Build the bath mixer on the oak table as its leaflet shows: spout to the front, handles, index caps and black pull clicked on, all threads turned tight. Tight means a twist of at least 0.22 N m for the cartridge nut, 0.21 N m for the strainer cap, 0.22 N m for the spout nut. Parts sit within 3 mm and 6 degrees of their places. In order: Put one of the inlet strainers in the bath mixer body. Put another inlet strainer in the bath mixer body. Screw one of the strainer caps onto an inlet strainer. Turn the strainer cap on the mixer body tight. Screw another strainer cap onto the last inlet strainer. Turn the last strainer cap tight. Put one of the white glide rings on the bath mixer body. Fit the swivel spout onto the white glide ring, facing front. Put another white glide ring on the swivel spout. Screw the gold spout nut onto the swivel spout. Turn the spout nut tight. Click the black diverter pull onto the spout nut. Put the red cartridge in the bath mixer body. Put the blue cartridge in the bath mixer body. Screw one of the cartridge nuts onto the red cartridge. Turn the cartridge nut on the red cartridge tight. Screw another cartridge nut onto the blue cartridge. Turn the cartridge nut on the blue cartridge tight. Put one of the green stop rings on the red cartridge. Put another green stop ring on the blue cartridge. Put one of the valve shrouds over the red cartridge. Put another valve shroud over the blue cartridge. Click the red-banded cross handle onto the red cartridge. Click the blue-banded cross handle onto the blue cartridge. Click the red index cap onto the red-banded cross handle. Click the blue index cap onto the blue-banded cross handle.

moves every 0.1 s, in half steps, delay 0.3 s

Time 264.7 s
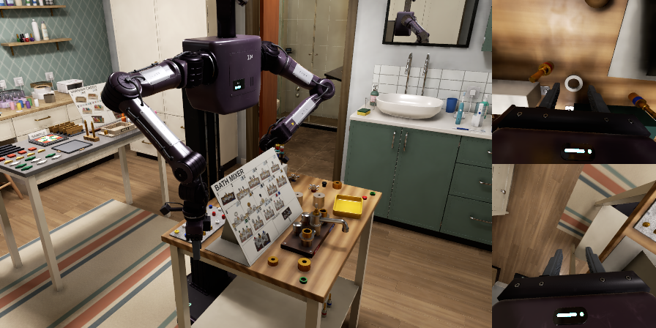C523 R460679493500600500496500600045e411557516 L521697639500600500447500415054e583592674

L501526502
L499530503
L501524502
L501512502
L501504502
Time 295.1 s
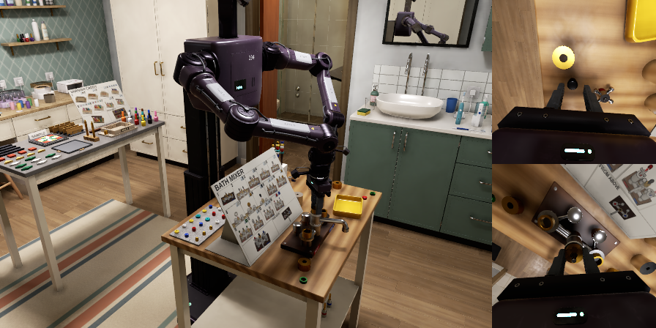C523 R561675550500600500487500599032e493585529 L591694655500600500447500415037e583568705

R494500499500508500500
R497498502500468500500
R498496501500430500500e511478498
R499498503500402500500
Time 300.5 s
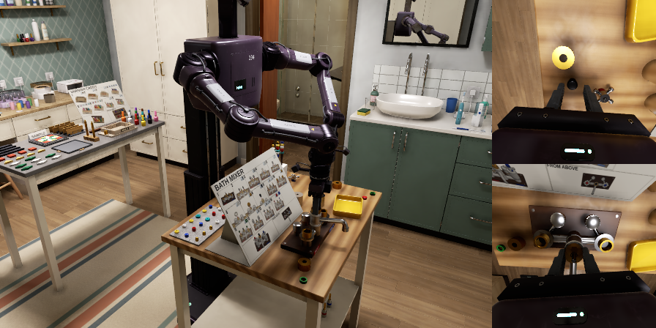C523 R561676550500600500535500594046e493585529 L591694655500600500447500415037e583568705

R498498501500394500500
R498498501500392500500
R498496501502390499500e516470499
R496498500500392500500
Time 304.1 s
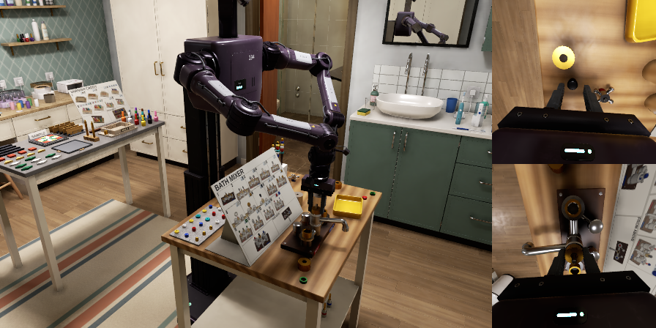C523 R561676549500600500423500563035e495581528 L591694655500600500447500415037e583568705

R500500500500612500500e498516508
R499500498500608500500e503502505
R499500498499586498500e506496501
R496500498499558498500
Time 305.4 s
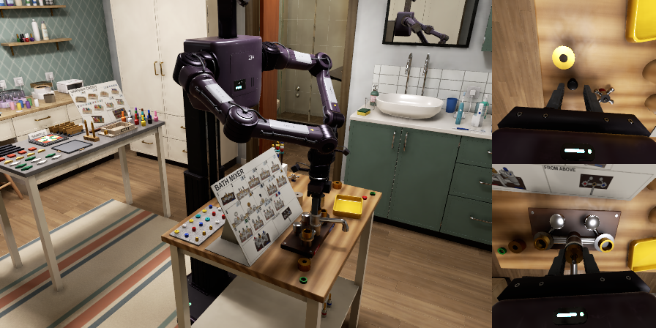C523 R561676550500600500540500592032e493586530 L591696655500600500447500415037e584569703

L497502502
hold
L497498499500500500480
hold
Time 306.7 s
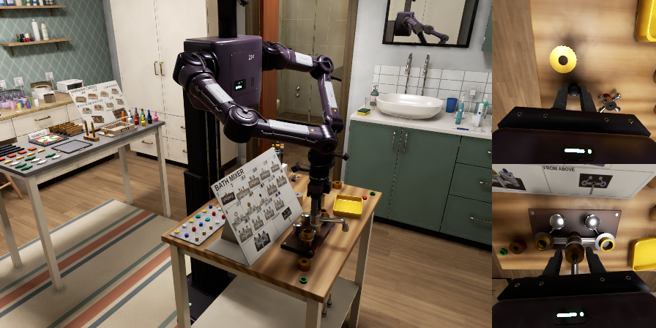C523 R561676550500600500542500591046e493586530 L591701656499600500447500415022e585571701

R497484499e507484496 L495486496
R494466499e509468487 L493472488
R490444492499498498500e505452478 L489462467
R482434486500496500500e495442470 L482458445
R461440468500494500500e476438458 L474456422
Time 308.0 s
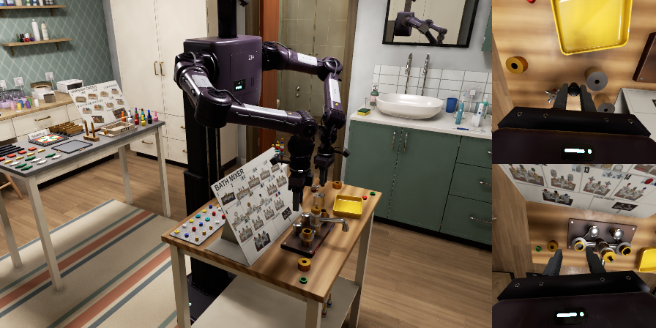C523 R536661528500600500532500595046e466568509 L580681618500600500448500415022e592571677

R410514424500488500500e426484495 L469462399500498500500e492492404
R411514426500488500500e431484499 L469462399e483494405
R409514430500488500500e434488504 L469462401e476494406
R399516445498486501500 L471462400497498499500e470492408
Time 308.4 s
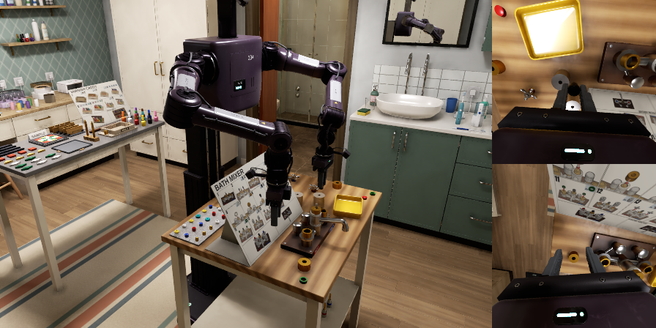C523 R517664511500600500523500597046e446565507 L574673595500600500449500414022e591571656

R395516464498486501500 L472464402
R390516494500488500500 L471466405
R389516518500488500500 L472472411e449474404
R393516541498488501500 L478482427e450476416
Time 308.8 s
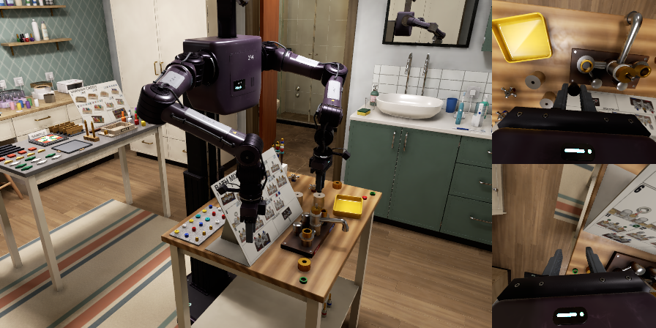C523 R495668496500600500512500599046e429562509 L567665572500600500450500413022e585569636

R399514557500490500500 L484494444
R401514564500490500500 L493508469
R405514567500490500500 L499516491
R410514568500492500500 L500510500
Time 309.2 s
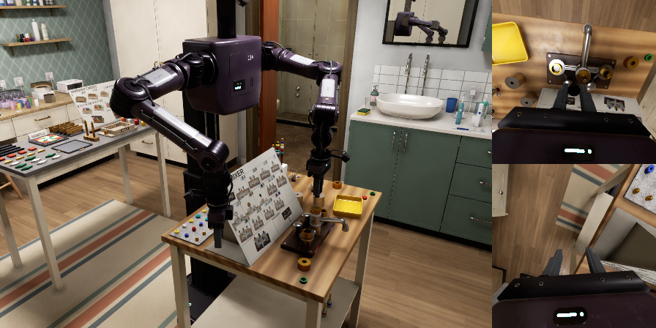C523 R471672501500600500503500600046e410558517 L562660553500600500450500413022e575565620

R421514566500492500500 L499502503
R447514562500494500500
R475512554500496500500
R500508538
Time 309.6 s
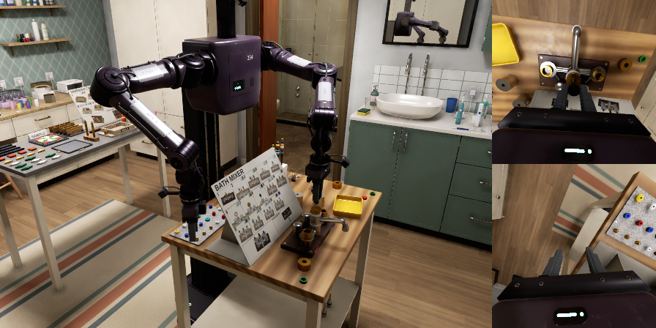C523 R450676515500600500496500600046e397552526 L561662549500600500450500413022e573567618

R512506523
R513502513
hold
L499498506500498500500
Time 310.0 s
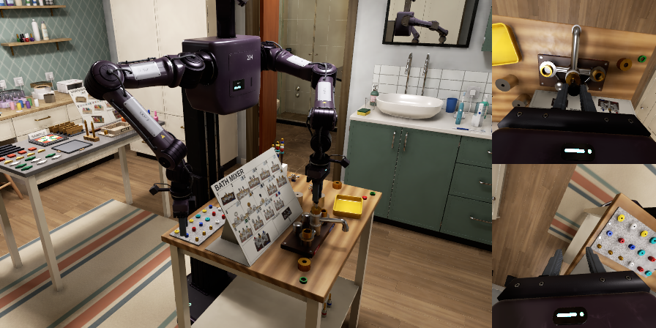C523 R446678525500600500494500600046e397552526 L561663549500600500450500413022e573567618

hold
L499498503
hold
hold
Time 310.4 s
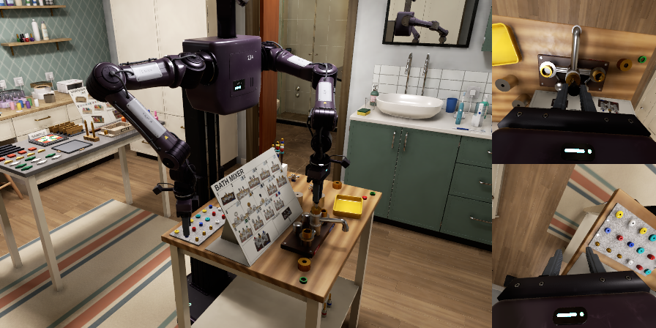C523 R447679526500600500494500600046e397552526 L561663550500600500451500413022e573567618

hold
R500498504 L499498506
R501498506 L500498507
hold
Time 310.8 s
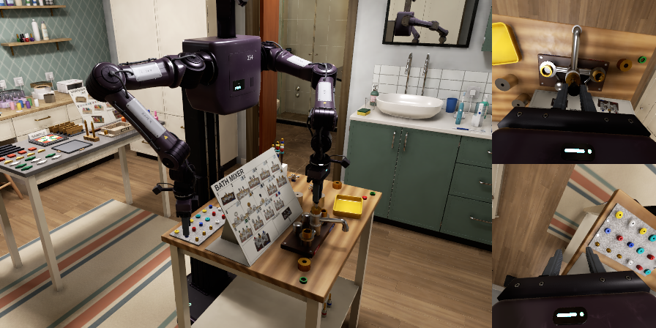C523 R447679526500600500494500600046e397552526 L561663549500600500451500413022e573567618

L500498504
hold
hold
hold
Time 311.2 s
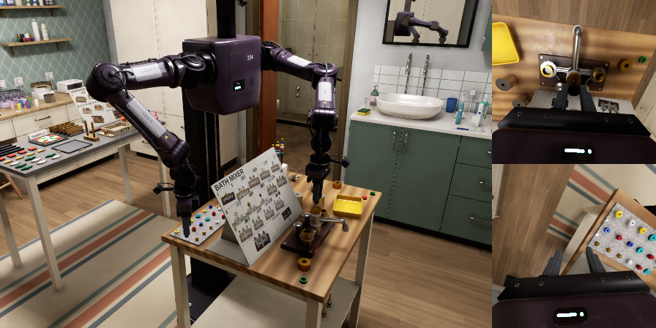C523 R447679526500600500494500600046e397552526 L561663550500600500451500413022e573567618

L500500504
L502502503
L502506503
L499508503
L499508503
L498508504
L499508506
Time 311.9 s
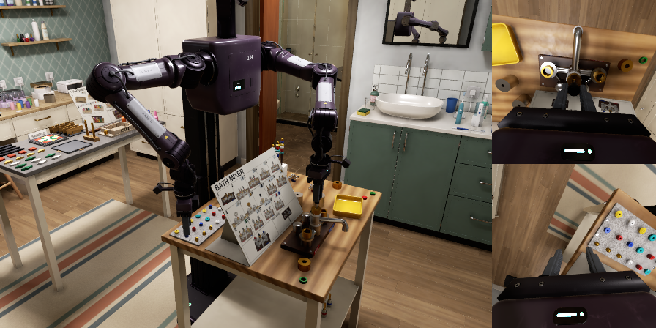C523 R447679526500600500494500600046e397552526 L562664550500600500451500413022e573567618

L500508504
L500506504
L498506504
hold
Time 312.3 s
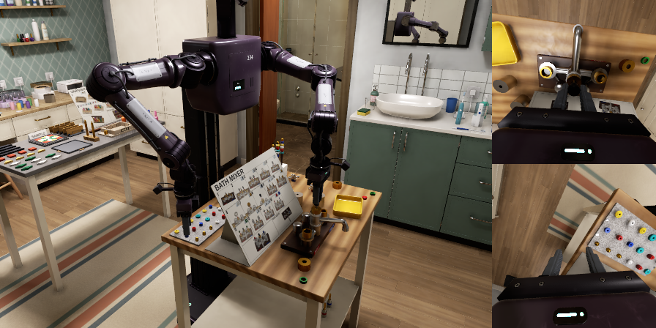C523 R447679526500600500494500600046e397552526 L562666550500600500451500413022e572569618

L499498503
hold
hold
hold
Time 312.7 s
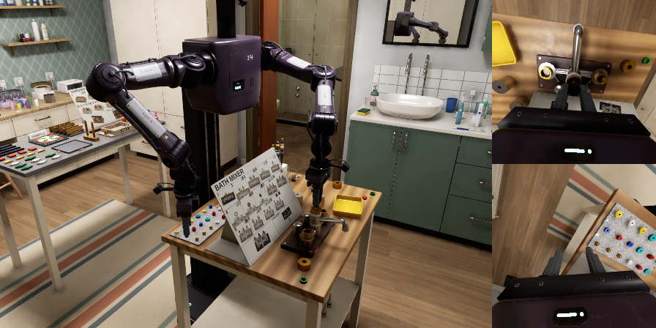C523 R447679526500600500494500600046e397552526 L561667550500600500451500413022e572569618

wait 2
L500502504500500500490
L500506504
L500508504
L500512504
L500516504
L500518504
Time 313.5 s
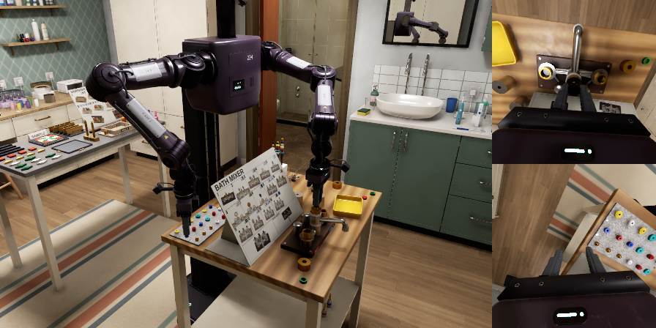C523 R447679526500600500494500600046e397552526 L562667550500600500451500413022e572569617

L500518504
hold
hold
L500510504
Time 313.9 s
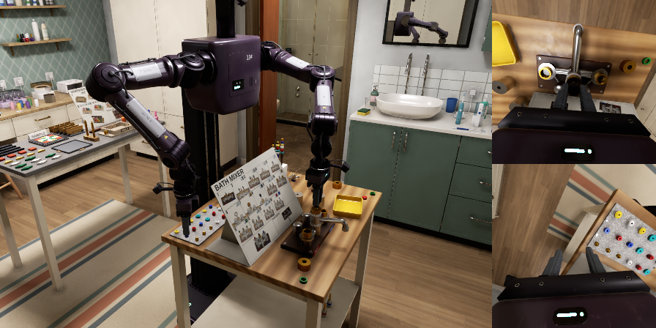C523 R447679526500600500494500600046e398552526 L561667550500600500451500413022e571569617

L500502504
L500498504
L500494504
hold
hold
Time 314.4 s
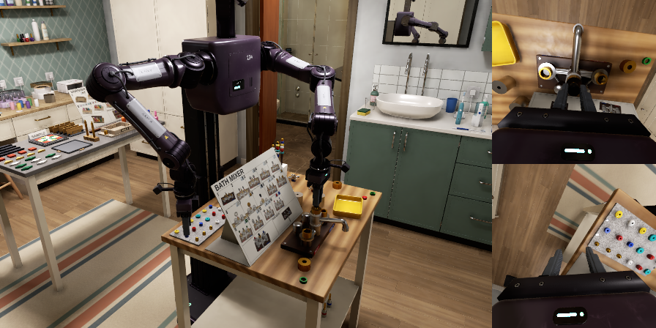C523 R448679526500600500494500600046e397552526 L561667550500600500451500413022e572569618

hold
hold
hold
L500498504
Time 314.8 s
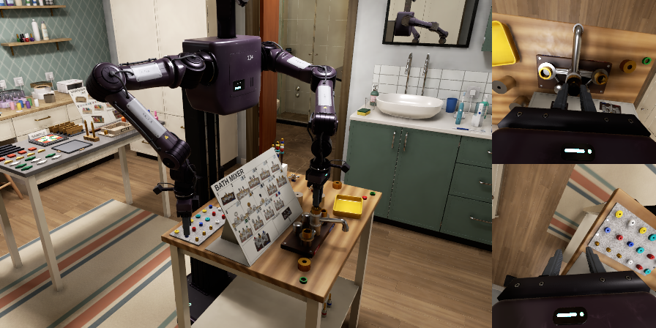C523 R447679526500600500494500600046e397552526 L561667550500600500451500413022e572569618

hold
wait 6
R491496494 L499498503500500500513
R485492483
R499488468500498500500
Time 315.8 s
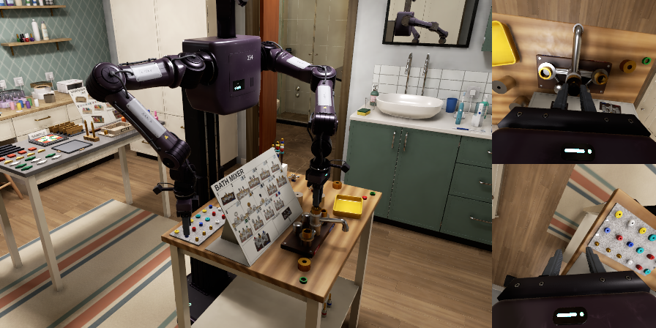C523 R447679526500600500494500600046e397552526 L561667550500600500451500413022e572569618

R522486453500496500500
R552486444500494500500
R576484440500494500500 L499498503
R590484441500494500500 L500484504
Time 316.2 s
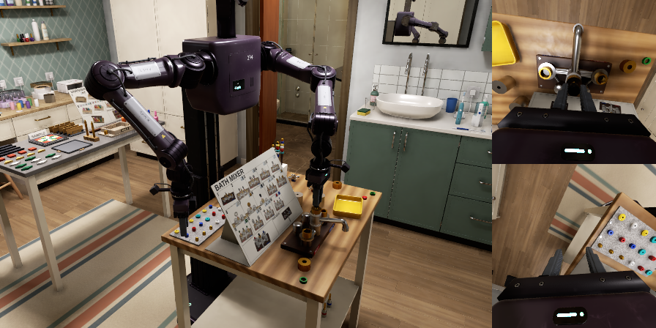C523 R446677522500600500493500600046e396551527 L561667550500600500451500413029e572569618

R596484442498494501497 L501470509
R597482444498492501500 L504470526
R598482450500492500500 L510478546
R606482466500492500500e590522463 L520490573
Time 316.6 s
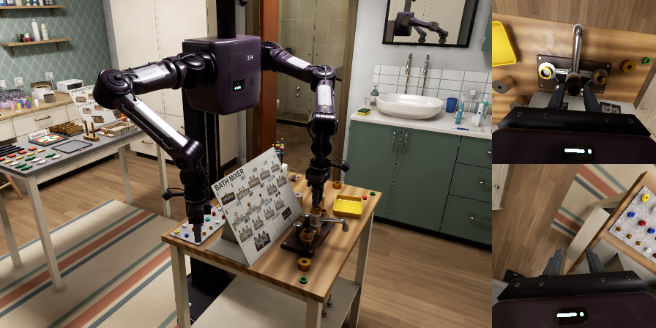C523 R464674506500600501488499599046e409559517 L562665550500600500451500413035e573567618

R611480489497490499500e593514468 L528502593
R608478517497490499497 L532510607
R600480546500492500495 L531516613
R589482570500492500500 L531518613
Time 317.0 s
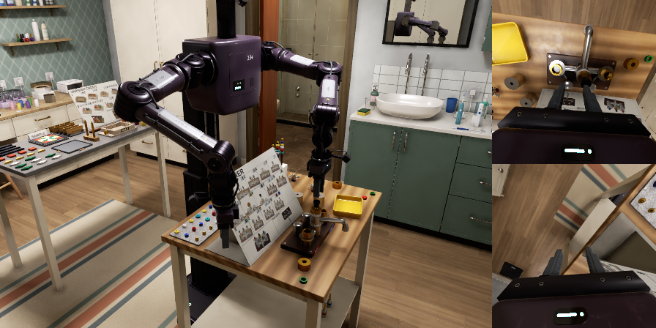C523 R487670496500600501482499598043e427563510 L565661561500600500451500413035e583566632

R580484582500490500500 L531518613
R575484585500490500500 L530518611
R576484587500490500500e585510503 L532520612e514492593
R578484586499490498500e590508507 L534520611
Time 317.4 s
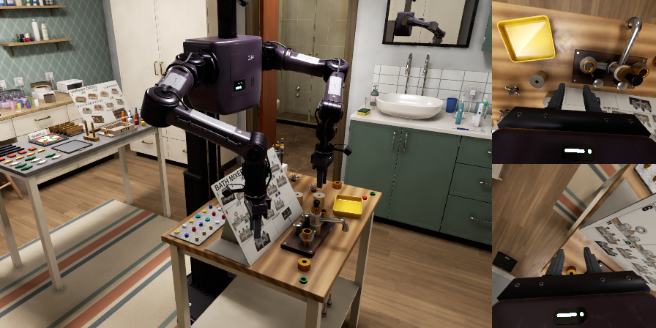C523 R509666508500600500475500597038e444567507 L573665586500600499451500413035e592566654

R579484588499492498500e596500513 L532518612
R575484590500492500500e602490519 L532520612
R574484588500490500500e607482527 L532520612
R575484585500490500500e606484537 L532518612
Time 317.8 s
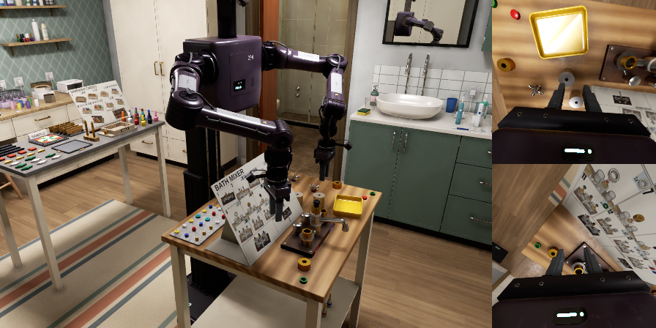C523 R527663526500600500467500595038e463568509 L580669610500600500451500413035e593564677

R575484585500492500500e601480545 L530518611
R574484584500494500500e598482554 L530518608
R574484584500492500500e591492563 L528516605
R572486585502492499500e583498568 L525514593
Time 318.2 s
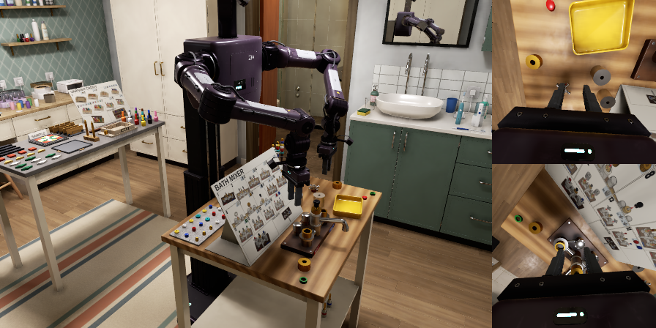C523 R544660546500600500461500592038e486564516 L588674635500600500451499413035e587562700

R570490581502494499500e581484577 L521512574
R562496569499496498500e568484575 L513508551
R550504556499496498500e553498569 L506504529
R530512536e529512546 L501500513
